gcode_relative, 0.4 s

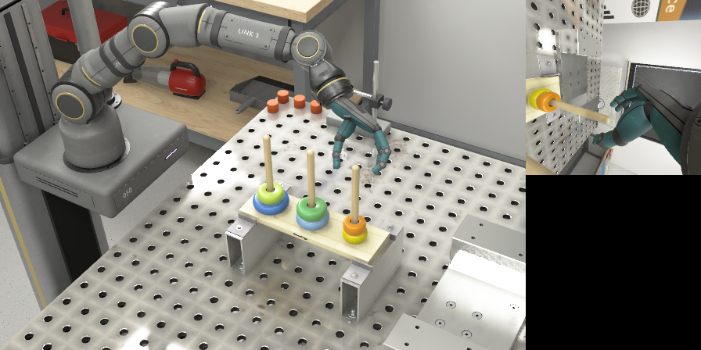R 698 13 288, 19 -68 -71, 96 28 0, 56, tips 13 5 105, 18 73 106, 3 74 105. Base. Camera 1154 -917 1114, -45 63 -63, 84 53 -6

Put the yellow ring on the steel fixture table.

G91 G1 X1.1 Y-0.5 Z-73.7 A0.0 B0.0 C0.0 S55.8
